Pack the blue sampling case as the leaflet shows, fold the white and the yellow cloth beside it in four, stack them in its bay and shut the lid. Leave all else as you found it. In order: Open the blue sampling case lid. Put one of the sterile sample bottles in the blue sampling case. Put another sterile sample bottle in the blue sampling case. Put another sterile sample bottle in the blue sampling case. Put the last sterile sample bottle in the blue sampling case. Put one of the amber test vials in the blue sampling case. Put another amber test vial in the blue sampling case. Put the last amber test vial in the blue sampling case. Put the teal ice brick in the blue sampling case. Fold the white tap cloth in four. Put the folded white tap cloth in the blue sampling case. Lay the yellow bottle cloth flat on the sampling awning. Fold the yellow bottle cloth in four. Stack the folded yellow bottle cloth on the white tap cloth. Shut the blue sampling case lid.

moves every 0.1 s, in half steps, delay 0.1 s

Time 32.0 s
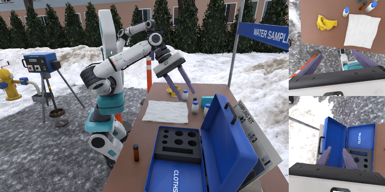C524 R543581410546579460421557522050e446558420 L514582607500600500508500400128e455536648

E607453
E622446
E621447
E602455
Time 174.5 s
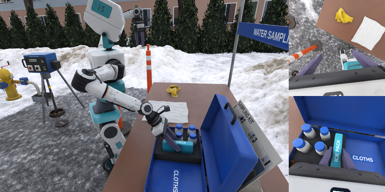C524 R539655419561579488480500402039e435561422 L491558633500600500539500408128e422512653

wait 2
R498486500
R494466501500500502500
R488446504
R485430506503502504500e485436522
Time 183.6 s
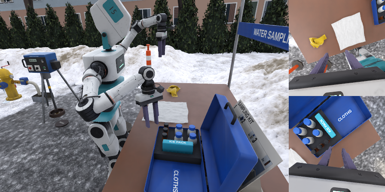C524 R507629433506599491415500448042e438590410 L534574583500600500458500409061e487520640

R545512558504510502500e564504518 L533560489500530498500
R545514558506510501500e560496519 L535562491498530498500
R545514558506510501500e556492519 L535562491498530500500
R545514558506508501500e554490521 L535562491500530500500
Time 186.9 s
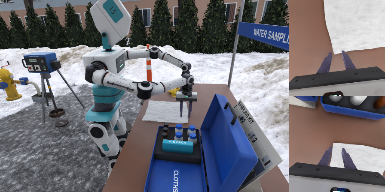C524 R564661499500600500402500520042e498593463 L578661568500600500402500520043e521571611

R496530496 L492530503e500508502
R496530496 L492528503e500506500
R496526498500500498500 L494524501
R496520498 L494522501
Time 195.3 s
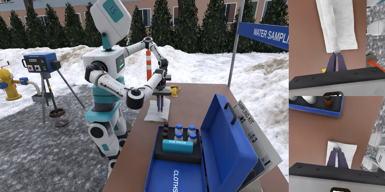C524 R521652506500600500402499520009e486595441 L534652578500600500402500520009e509554641

R463526507 L463528509
R465528507 L465530509e495524516
R468530505 L467532509e497530514
R470532505 L470530507
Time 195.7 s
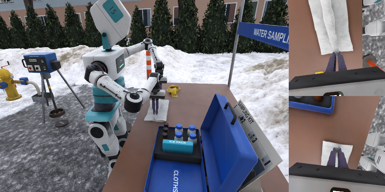C524 R513659508500600500402499520009e484599440 L526659580500600500402500520009e508557644

R472528505 L474528506
R476526504 L476526506
R482522504 L480522506e499522508
R486518503 L486518505e499524506
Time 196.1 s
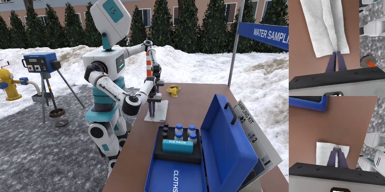C524 R508665509499600500402499520009e481603439 L521665581500600500402500520009e508561646

R490512501 L490514503e499518506
R494506499 Le498512504
hold
R500500500 L500500502
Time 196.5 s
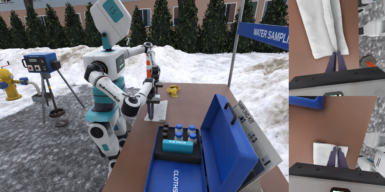C524 R506667509499600501402499520009e480604439 L519667582500600500402500520009e507565647

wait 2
R500500498500500500540 L500500500500500500540
R500500498500500500540 L500500500500500500540
R500500500500500500540 L500500500500500500540
R500500500498500500540 L500500502502500500540
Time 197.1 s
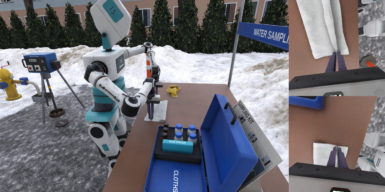C524 R506667509499600501402499520009e480604439 L519667582500600500402500520009e507565648

R500500500500500500522 L500500500500500500527
L500500500500500500500
R500500500500500500500
hold
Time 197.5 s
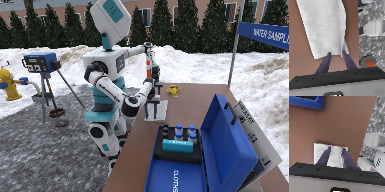C524 R506667509499600501402499520049e480604438 L519667582500600500402500520051e507565648

hold
hold
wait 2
R490492503 L494494501
R482480506 L488488503
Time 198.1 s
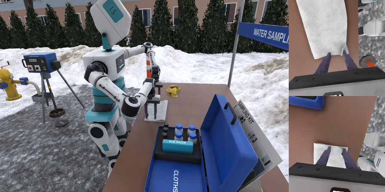C524 R506667509499600500402499520050e480604439 L519667582500600501402500520051e507565648

R482466506500500498500 L484480505
R488454503 L482472506
R496444500 L490462505498500500500
R504442500500494500500e518458500 L501452506
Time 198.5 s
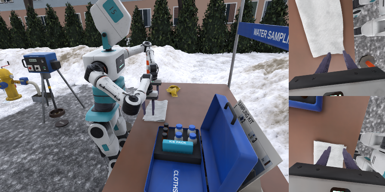C524 R503658510500600500402500520050e481602438 L515662583500600500402500520051e505564650

R508460499500484500500e518450496 L507450511500496502500
R508482497498474500500 L511452515500494502500
R508494497498468502500 L514458517500488500500
R508494497500468502500 L514464519502482500500
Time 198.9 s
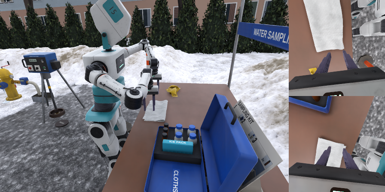C524 R504651510501600500400501508050e485594438 L517652585500600499402500518051e501559654

R506494497500468500500 L514468519500478500500
R506494495500468500500 L516468519500478500500
R506496495500470500500 L514470521500480500500e483486512
R508496495500470500500 L516470521500480500500
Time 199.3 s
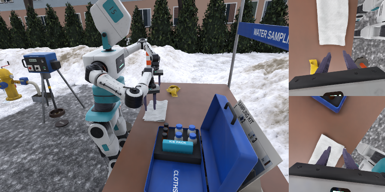C524 R506649509500600500402500480050e485592438 L520643590500600499400500501051e497557658

R506496497500468500500 L516472521502478500500
R506496497500468500500 L518474522502478500500
R506496495500470500500 L518474522500480500500
R504498496500470500500 L518474522500480500500
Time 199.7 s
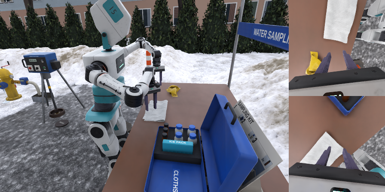C524 R507649508500600500410500457050e485591437 L524637595500600500401500484051e493555661

R504498496500468500500 L518476524500478500500
R506498495500468500500 L520478526500478500500
R506498495500470500500 L521480528500480500500
R504498496500470500500 L520480526500480500500
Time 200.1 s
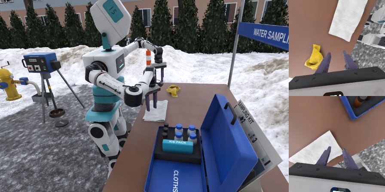C524 R508648507500600500423500437050e485589436 L529632600500600500405500468051e490555664

R503498494500468500500 L521482528502480500500
R503498494500468500500 L523484530502478500500
R501498494500470500500 L525486530500478500500
R501498494500470500500 L525486530500480500500
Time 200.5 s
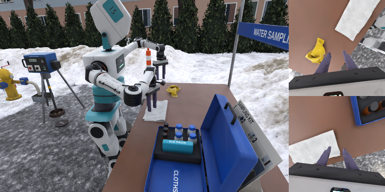C524 R509648506500600500438500422050e484588435 L533628606500600500411500455051e487555666

R501500494500468500500 L525488532500480500500e494496503
R501500494500468500500 L525490532500480500500e494494503
R502500496500472500500 L525494532500480500500
R500500496500474498500 L525496530502482500500
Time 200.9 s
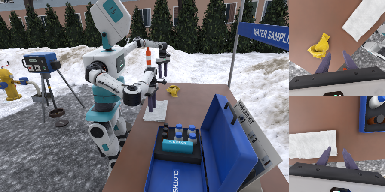C524 R509647505500600500461500408050e483587434 L539626614500600499420499440051e486555667

R500500496500476498500 L520498526502484500500
R500500496500480500500 L516498523500486500500
R500500496500486500500 L514498519500490500500
R500500498500490500500 L511500513500494500500
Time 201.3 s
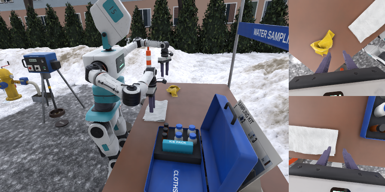C524 R509648504500600500477500403050e483587433 L543625620500600500428499431051e485555667

R500500498 L507500505
L502500502
hold
hold
R501510508500500500503
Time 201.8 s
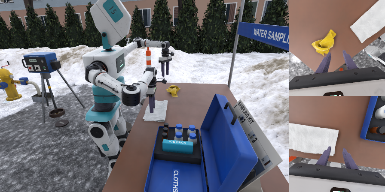C524 R509647504500600500480500402050e482587433 L544625621500600500429499430051e485555667

R503524516504500500500
R504536520506500499500
R504542522508500499500
R504544520508500497500
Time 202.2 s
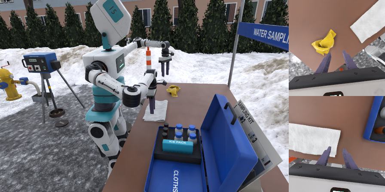C524 R509652506500600503480503402050e483589434 L544625621500600500429500430051e485555667

R501546516508502497500
R501546510506502499500
R500546504506500499500
R500540502
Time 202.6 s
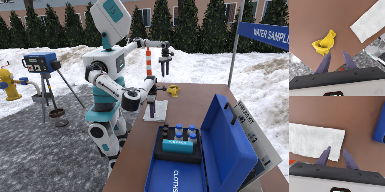C524 R510662510501600508480508402053e481595435 L544625621500600500429500430051e485555667

R500532500
R500516500
R500506500
R500500500
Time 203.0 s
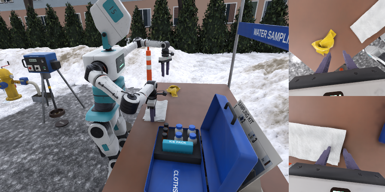C524 R510669510502600510480510402053e480598434 L544625621500600500429500430051e485555667

hold
hold
R500502500
R500504500
hold
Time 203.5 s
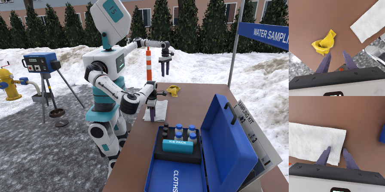C524 R510670510502600510480510403053e479598434 L544625621500600500429500430051e485555667

R500502500
R500504500
hold
R500502500
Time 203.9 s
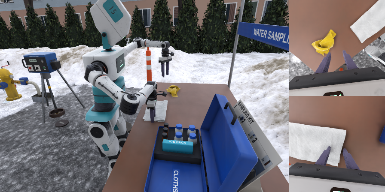C524 R510670510502600510480510403053e479599434 L544625621500600500429500430051e485555667

R500502500
hold
R500504502
hold
hold
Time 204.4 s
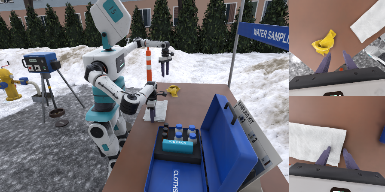C524 R510671510502600509480509402053e480599435 L544625621500600500429500430051e485555667

L500500500500498500500
hold
hold
R500502500
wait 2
R500502502502500500494
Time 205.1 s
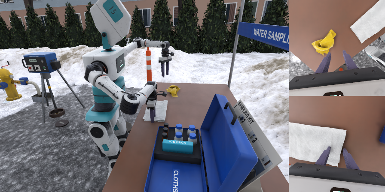C524 R510671510502600509480509402053e480599435 L544625621500600500429500429051e485555667

hold
hold
hold
R500502500500500500494
hold
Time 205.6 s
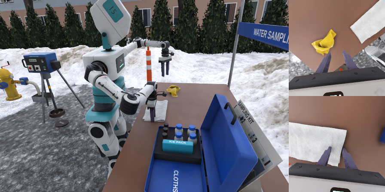C524 R510671510502600510480510402041e479599435 L544625621500600500429500429051e485555667

R500502500500500500494
hold
R500500500500500500494
hold
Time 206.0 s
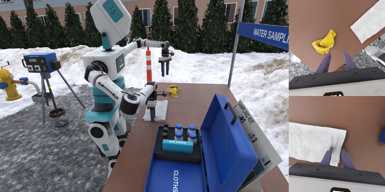C524 R510671510502600509480509402029e480599435 L544625621500600500429500429051e485555667

R500500500500500500494
hold
R500500500500500500494
R500502500
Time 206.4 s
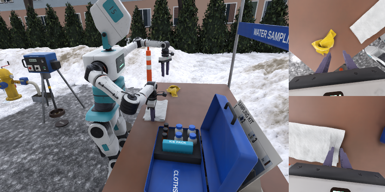C524 R510671510502600509480509402017e480599435 L544625621500600500429500429051e485555667

R500504500500500500494
hold
R500504500500500500496
R500506500
